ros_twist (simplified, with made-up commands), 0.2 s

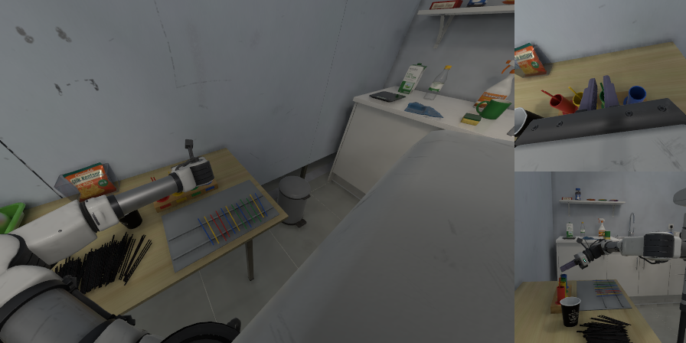R 826 -191 150, 89 -5 -44, -6 -100 0, 13. Base. Camera 234 -56 569, 58 -50 -64, -66 -75 0

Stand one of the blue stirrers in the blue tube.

twist: {linear: {x: -0.048, y: 0.010, z: 0.015}, angular: {x: -0.01, y: 0.45, z: 0.00}}
gripper: {position: 0.013}
cmd_vel: {linear: {x: 0.000, y: 0.000}, angular: {z: 0.00}}
